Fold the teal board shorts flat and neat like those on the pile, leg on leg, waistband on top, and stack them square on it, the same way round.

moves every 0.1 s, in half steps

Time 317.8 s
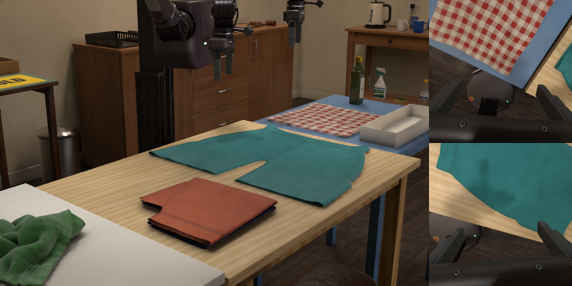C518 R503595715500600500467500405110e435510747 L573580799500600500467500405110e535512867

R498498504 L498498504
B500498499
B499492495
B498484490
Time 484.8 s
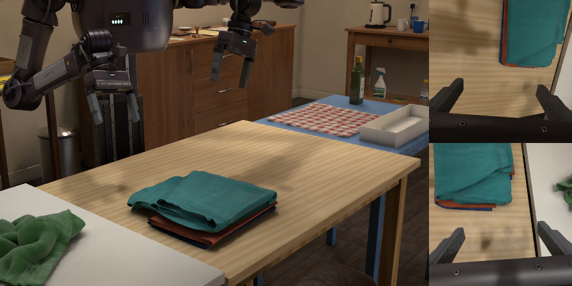C518 R435600599528585456435483426110e354596664 L505582625479595477436469429110e553526704

hold
hold
hold
hold
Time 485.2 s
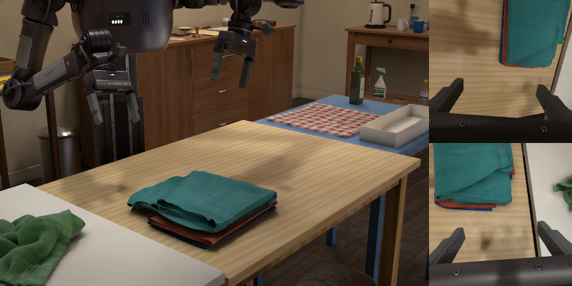C518 R435600599528585456435483426110e354596664 L505582625479595477436469429110e553526704

hold
hold
hold
hold
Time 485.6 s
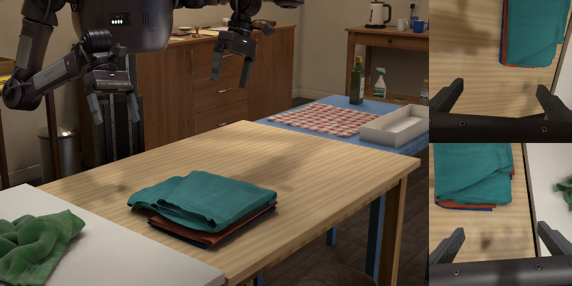C518 R435600599528585456435483426110e354596664 L505582625479595477436469429110e553526704

done
